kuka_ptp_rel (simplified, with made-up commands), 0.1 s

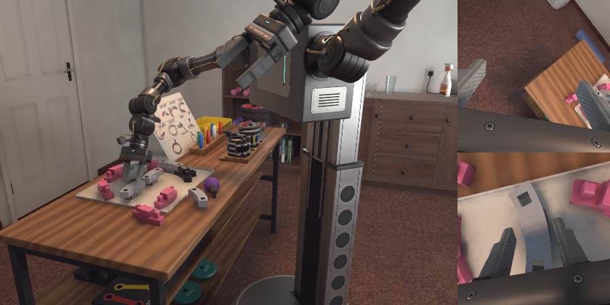R joints 69 47 -100 93 -37 -12 -101, 562 -264 69, 31 34 -89, 75 -67 0, 46. L joints 18 136 -7 144 -24 -1 -22, 420 376 522, 73 -16 -66, -3 -98 21, 110. Torso joints 781. Base. Camera 698 1063 597, -35 -88 -31, -93 37 0

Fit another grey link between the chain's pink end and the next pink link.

R: PTP_REL {A1 -0.38, A2 -0.14, A3 -0.06, A4 -0.45, A5 0.40, A6 0.07, A7 -0.36}
